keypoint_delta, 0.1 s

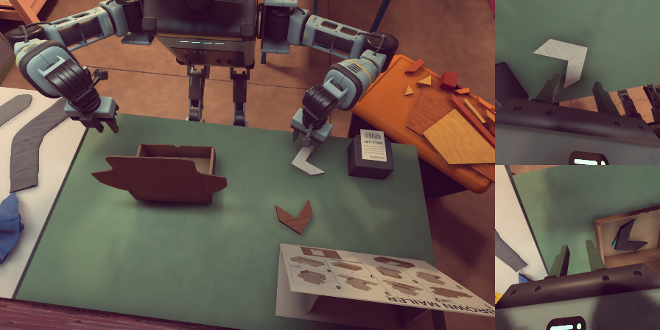R -383 717 484, -1 100 7, 100 1 -3, 32. L 203 826 507, 0 100 0, -83 0 56, 62. Base. Camera 899, 2 89 46, 100 -2 0

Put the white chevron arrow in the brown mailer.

R500500500 L501504499501499500502499503 B500500500
